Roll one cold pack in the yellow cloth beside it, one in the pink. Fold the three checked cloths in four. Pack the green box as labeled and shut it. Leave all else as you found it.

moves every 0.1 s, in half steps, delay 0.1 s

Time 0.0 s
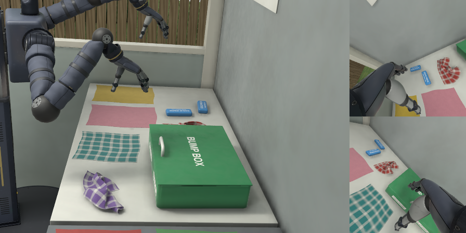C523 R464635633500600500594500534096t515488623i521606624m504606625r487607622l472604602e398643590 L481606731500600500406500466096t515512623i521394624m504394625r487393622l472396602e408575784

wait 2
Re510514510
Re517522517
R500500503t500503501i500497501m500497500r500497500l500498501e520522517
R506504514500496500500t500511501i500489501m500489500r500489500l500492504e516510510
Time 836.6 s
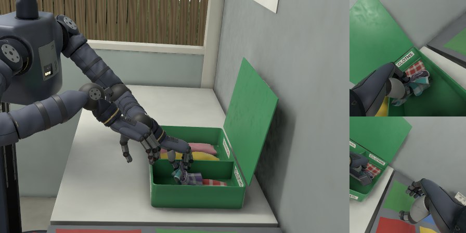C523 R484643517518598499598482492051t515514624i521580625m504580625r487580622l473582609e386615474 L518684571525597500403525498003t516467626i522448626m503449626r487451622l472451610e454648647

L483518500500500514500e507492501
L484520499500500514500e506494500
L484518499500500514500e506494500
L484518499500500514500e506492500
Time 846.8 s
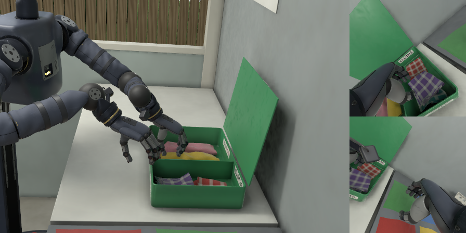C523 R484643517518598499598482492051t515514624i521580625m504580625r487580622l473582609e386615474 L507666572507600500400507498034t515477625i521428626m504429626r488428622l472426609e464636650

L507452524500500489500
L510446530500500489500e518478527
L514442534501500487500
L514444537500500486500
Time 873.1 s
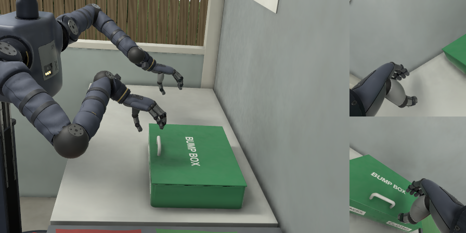C523 R488652589531595499595469497063t515508625i521585625m504586626r487586622l473588609e437633513 L505658706532594506407533482062t515492625i521415625m504415626r488414622l472412610e410590746

R483490424500508506500e462484442 L482506518499496507500
R484492419500508506500e455482441 L482508518499498507500
R486494421500508506500e450480439 L483508517499498507500
R489496429500506506500 L484506516499498507500
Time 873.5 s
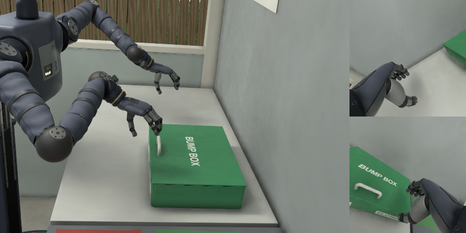C523 R484650573527596498596473491063t515508625i521585625m504586626r487586622l473588609e429629501 L501660710527596506406528479062t515492625i521415625m504415626r488414622l472412610e407585746

R491498443500504506500 L489504511500498506500
R494500466 L493502507
R497500486
L499500501499500501500
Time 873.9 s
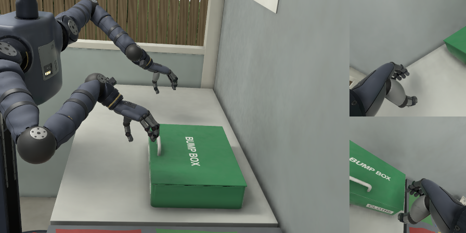C523 R482650562524597497596476489063t515508625i521585625m504586626r487586622l473588609e420626492 L499661712524597506406525478062t515492625i521415625m504415626r488414622l472412610e406583746

L500500500
hold
hold
hold
L500500500
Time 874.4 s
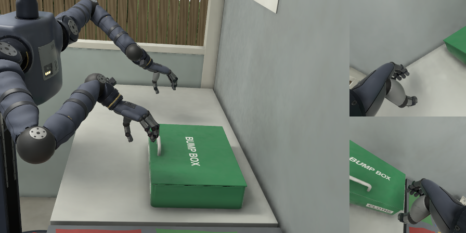C523 R482650562524597497596476489063t515508625i521585625m504586626r487586622l473588609e420626491 L499661712523597505405524478062t515492625i521415625m504415626r488414622l472412610e406582746

hold
hold
L501500499
hold
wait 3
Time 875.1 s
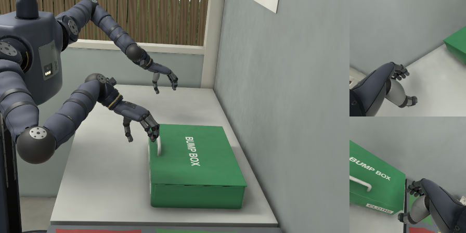C523 R482650562524597497596476489063t515508625i521585625m504586626r487586622l473588609e420626491 L499661712523597505405524478062t515492625i521415625m504415626r488414622l472412610e406583746

hold
hold
hold
hold
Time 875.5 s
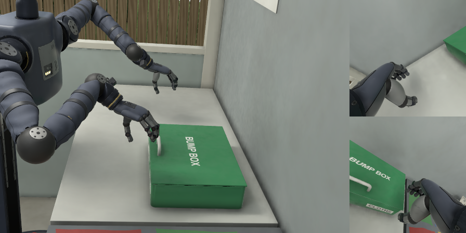C523 R482650562524597497596476489063t515508625i521585625m504586626r487586622l473588609e420626491 L499661712523597505405524478062t515492625i521415625m504415626r488414622l472412610e406583746

hold
hold
hold
hold
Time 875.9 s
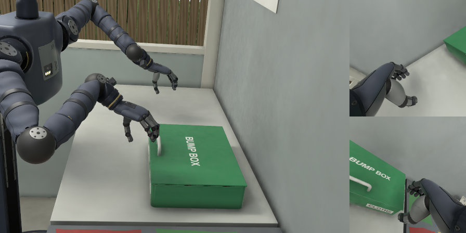C523 R482650562524597497596476489063t515508625i521585625m504586626r487586622l473588609e420626491 L499661712523597505405524478062t515492625i521415625m504415626r488414622l472412610e406583746

done
